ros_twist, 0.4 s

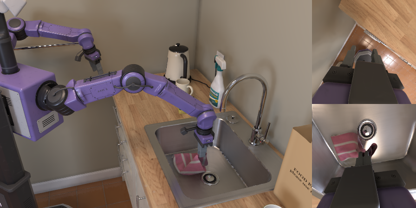R 369 -732 884, 0 -1 -100, -71 -70 1, 5. L 545 -28 1065, 24 -9 -97, -35 -94 0, 50. Camera -614 -1031 1751, 75 41 -52, 48 -88 0

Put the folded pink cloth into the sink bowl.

right_twist: {linear: {x: -0.102, y: -0.126, z: -0.120}, angular: {x: -0.23, y: -0.10, z: 0.00}}
right_gripper: {position: 0.000}
left_twist: {linear: {x: 0.000, y: 0.000, z: 0.000}, angular: {x: 0.00, y: 0.00, z: 0.00}}
left_gripper: {position: 0.050}
